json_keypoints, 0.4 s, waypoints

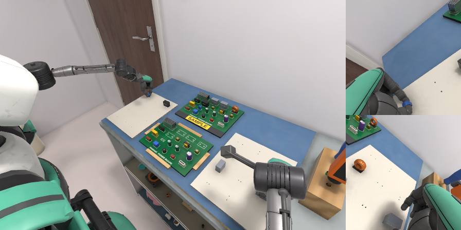R 529 -415 73, 0 -1 -100, 100 0 0, 22, tips 15 20 125, 15 72 125, 6 43 74, -10 41 66, -21 39 60. L 667 261 39, 0 1 -100, -100 -1 0, 0, tips 15 -36 124, 16 -53 126, 7 -45 63, -10 -42 56, -22 -42 51. Base. Camera 216 -425 551, 51 57 -64, 69 -72 -10
{"right": {"points": [529.2, -413.8, 193.4, 507.7, -415.2, 73.5, 550.0, -415.2, 73.3], "thumb": [14.5, 20.4, 124.9], "index": [15.3, 72.3, 125.0], "middle": [6.4, 43.1, 74.3], "ring": [-10.0, 40.6, 65.8], "little": [-21.4, 39.0, 59.9]}, "left": {"points": [666.9, 260.5, 159.2, 656.9, 261.1, 39.2, 676.9, 261.3, 39.2], "thumb": [15.1, -35.9, 124.2], "index": [16.4, -52.7, 125.8], "middle": [6.7, -44.7, 63.0], "ring": [-10.0, -42.0, 56.2], "little": [-21.8, -41.7, 51.0]}, "base": [0.0, 0.0, 0.000]}

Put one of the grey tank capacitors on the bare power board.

{"right": {"points": [528.7, -414.0, 172.1, 511.6, -414.4, 52.1, 545.7, -414.4, 52.1], "thumb": [15.5, 27.4, 123.9], "index": [15.3, 69.3, 125.0], "middle": [6.4, 43.1, 74.4], "ring": [-10.0, 40.5, 65.3], "little": [-20.8, 39.1, 59.1]}, "left": {"points": [668.2, 260.3, 175.0, 658.1, 260.9, 55.0, 678.1, 261.1, 55.0], "thumb": [16.3, -48.5, 120.2], "index": [19.5, -38.1, 120.1], "middle": [6.7, -44.7, 62.9], "ring": [-10.4, -41.7, 56.6], "little": [-21.3, -41.2, 51.2]}, "base": [0.1, 0.0, 0.000]}
